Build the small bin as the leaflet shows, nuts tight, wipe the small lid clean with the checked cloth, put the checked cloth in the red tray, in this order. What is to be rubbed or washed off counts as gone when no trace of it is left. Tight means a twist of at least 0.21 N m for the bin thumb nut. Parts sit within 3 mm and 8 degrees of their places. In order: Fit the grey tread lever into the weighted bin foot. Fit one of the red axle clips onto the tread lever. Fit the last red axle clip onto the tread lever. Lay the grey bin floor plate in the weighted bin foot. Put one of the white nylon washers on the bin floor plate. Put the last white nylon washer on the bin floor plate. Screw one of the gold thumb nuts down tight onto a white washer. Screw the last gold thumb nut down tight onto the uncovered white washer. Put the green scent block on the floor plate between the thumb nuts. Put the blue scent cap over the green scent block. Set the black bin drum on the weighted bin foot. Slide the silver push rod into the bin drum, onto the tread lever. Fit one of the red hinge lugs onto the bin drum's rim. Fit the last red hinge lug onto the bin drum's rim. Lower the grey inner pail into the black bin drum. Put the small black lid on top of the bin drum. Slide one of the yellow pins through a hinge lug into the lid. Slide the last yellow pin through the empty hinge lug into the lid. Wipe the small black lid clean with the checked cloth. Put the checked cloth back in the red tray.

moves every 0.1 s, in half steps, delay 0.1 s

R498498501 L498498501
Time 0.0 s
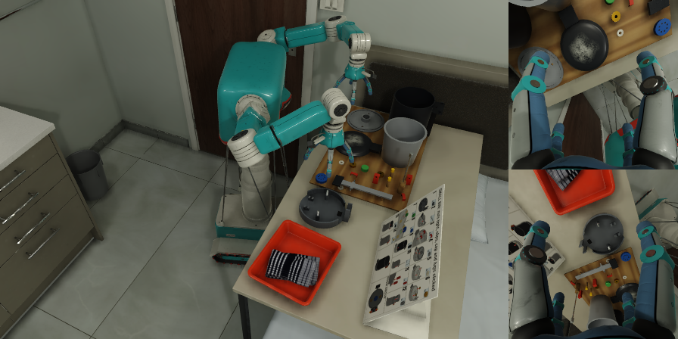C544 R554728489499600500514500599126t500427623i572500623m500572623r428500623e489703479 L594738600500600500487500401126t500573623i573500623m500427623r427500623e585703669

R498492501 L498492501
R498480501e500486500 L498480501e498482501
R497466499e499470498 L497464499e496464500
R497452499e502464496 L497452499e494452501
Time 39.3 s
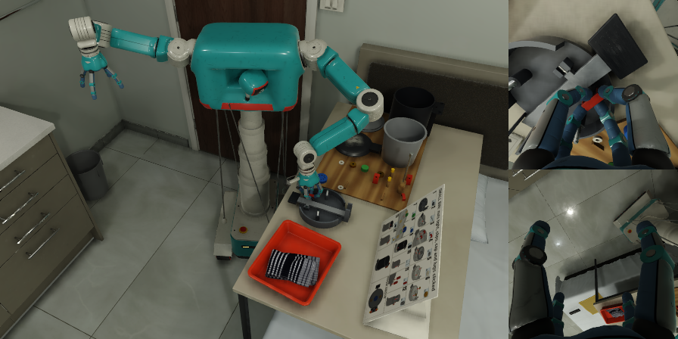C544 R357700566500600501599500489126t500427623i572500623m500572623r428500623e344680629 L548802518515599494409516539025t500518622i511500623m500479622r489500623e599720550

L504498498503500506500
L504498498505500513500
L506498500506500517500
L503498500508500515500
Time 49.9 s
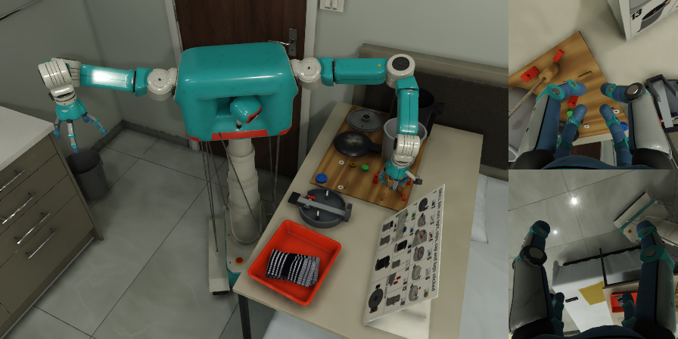C544 R359700497500600501600500507126t500427623i572500623m500572623r428500623e335679556 L621775507502598517491517402030t500522623i521500623m500478623r478500623e623694564

L569540538507410480500
L558546531506412478500
L541556524507418480500
L525558514506430481500
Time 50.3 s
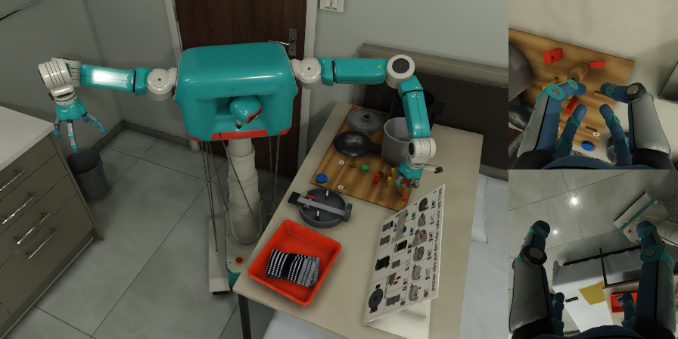C544 R359700497500600501600500507126t500427623i572500623m500572623r428500623e335679556 L636784516502597524557518420030t500522623i521500623m500478623r478500623e624696565

L510538507503458488500
L502510503501486494500
hold
L500496500500500500500
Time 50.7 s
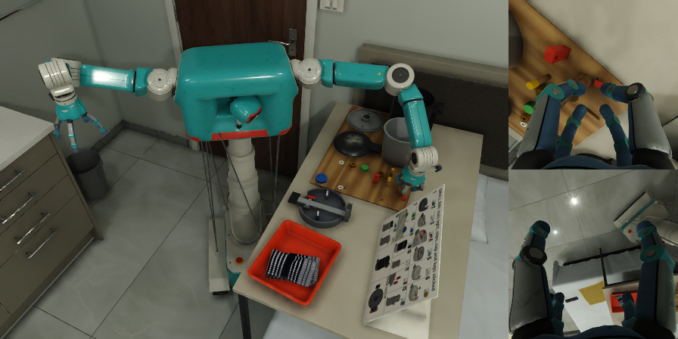C544 R359700497500600501600500507126t500427623i572500623m500572623r428500623e335679556 L640792518503596527582514444030t500522623i521500623m500478623r478500623e623701562

hold
hold
hold
hold
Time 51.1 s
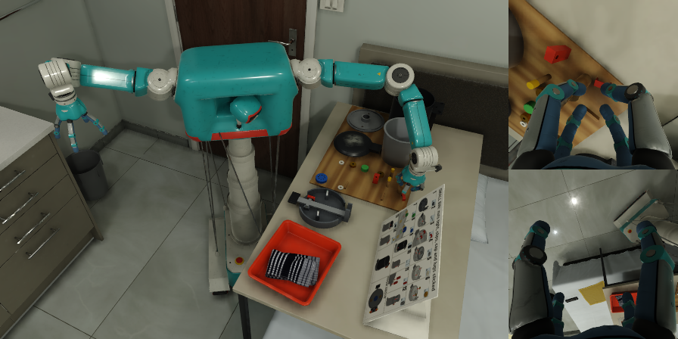C544 R359700497500600501600500507126t500427623i572500623m500572623r428500623e335679556 L640792518503596528582514445030t500522623i521500623m500478623r478500623e623702562

L498512501t500495500i495500500m500505500r505500500
L497526502
L497530502t500495500i495500500m500505500r505500500
L498526501t500495500i494500500m500505500r505500500
